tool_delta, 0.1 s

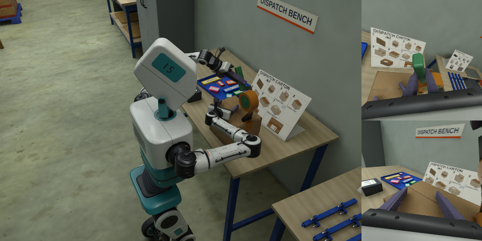R 253 996 1344, 49 26 83, 86 0 -50, 96. L 305 806 1283, 80 60 -1, 38 -53 -76, 22. Base. Camera 2074, -2 64 77, 100 3 0

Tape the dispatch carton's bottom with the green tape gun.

R514501497500496500500 L503483500499499498478
